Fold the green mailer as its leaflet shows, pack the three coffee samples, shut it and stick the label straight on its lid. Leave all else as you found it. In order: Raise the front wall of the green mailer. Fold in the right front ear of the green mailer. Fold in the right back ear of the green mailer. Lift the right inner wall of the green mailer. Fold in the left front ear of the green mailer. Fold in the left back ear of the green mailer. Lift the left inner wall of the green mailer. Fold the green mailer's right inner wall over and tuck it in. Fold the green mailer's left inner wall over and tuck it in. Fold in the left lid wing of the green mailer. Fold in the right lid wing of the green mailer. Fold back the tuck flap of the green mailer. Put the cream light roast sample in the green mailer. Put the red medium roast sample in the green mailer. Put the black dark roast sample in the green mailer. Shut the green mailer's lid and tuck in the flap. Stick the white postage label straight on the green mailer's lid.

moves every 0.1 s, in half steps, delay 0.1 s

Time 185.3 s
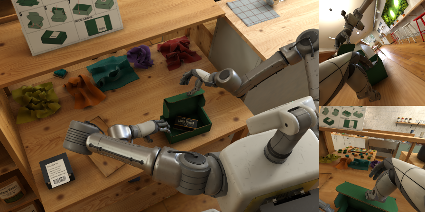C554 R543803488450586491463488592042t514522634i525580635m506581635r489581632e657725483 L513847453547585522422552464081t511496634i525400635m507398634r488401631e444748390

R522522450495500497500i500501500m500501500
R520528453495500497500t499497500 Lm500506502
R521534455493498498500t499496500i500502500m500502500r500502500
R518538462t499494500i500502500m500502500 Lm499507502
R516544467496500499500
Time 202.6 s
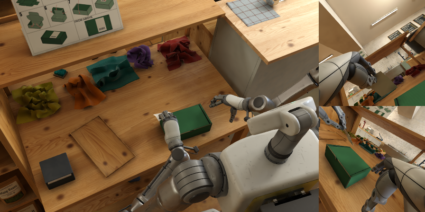C554 R588838482474596507427476564104t509490633i525610636m507612636r488613631e687741474 L522818462472550582516587453000t517456634i525444635m506443635r489447630e481819337

L587498530500496500500t496489496
L587500530500496500500t495489496
L585500528500496500500t495489496
L582498527500496500500t495489496
L568498523499496498500t495489496
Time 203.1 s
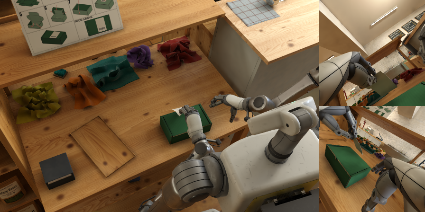C554 R589838482474596507427476564104t509490633i525610636m507612636r488613631e687741474 L547818471467550580518587454000t518456634i525444635m506443635r489447630e508832352

L541498514t495489496
L516500504t495489496
L501500498500500500500t495489496
Lt495489496
Lt495489496
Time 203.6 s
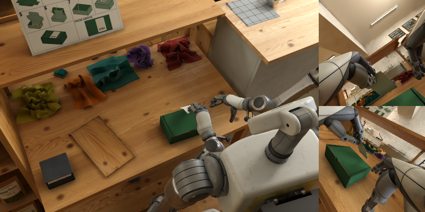C554 R589838482474596507427476564104t509490633i525610636m507612636r488613631e687741473 L553818473467550580519587454000t518456634i525444635m506443635r489447630e514833356

Lt495489496
Lt495489496
Lt495489496
R497498497 L496498495t495489496
L495498495t495489496
Lt495489496
Lt495489496
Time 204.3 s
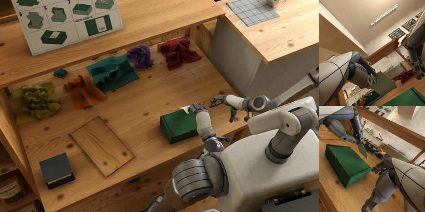C554 R588838482474596507427476564104t509490633i525610636m507612636r488613631e687741474 L552818473467550580519587454000t518456634i525444635m506443635r489447630e514833355

Lt495489496
Lt495489496
L501502498500498500500t495489496
L502506499501496502500t495489496
L502508501501496502500t495489496
L502510501500496500500t495489496
L502510501500494500500t495489496
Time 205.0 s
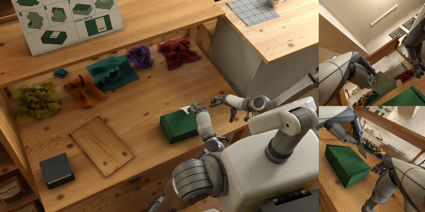C554 R588838482474596507427476564104t509490633i525610636m507612636r488613631e687741474 L553820473464550579519587454000t518456634i525444635m506443635r489447630e516833356

L502512501499494502500t495489496
L502516499t495489496
L499520496t495489496
L500524492t495489496
L504528484t495489496
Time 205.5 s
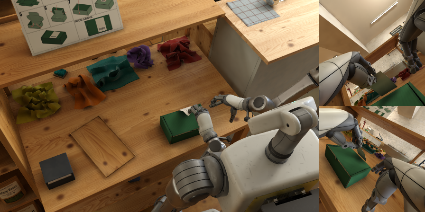C554 R589838482474596507427476564104t509490633i525610636m507612636r488613631e687741474 L553824473461550578520587454000t518456634i525444635m506443635r489447630e518834355

L507528479t495489496
L507530479t495489496
L505532482t495489496
L503532482t495490496m500503499
L504534484t498496498i499502499m500501499
